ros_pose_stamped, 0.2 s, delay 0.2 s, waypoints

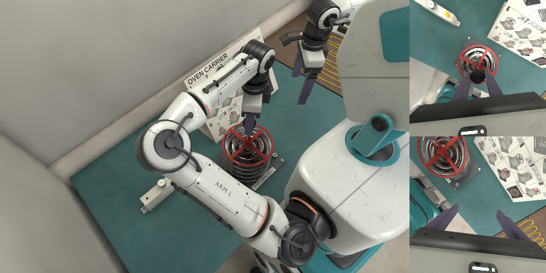R 365 -164 263, 0 0 -100, 78 -62 0, 116. L 351 67 262, 0 0 -100, 69 -73 0, 39. Base. Camera 31 403 895, 49 -27 -83, -58 -81 -8
right_pose: {position: {x: 0.3651, y: -0.1643, z: 0.2626}, orientation: {x: -0.900, y: -0.435, z: -0.002, w: 0.000}}
right_gripper: {position: 0.1156}
left_pose: {position: {x: 0.3507, y: 0.0667, z: 0.2619}, orientation: {x: -0.929, y: -0.369, z: -0.001, w: 0.001}}
left_gripper: {position: 0.0394}
base: {forward: 0.0000, left: 0.0000, turn_left: 0.000}

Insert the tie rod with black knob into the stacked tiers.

right_pose: {position: {x: 0.3651, y: -0.1649, z: 0.2624}, orientation: {x: -0.901, y: -0.434, z: -0.003, w: 0.002}}
left_pose: {position: {x: 0.3507, y: 0.0667, z: 0.2069}, orientation: {x: -0.877, y: -0.480, z: 0.001, w: -0.003}}
left_gripper: {position: 0.0296}
base: {forward: -0.0005, left: 0.0000, turn_left: 0.000}
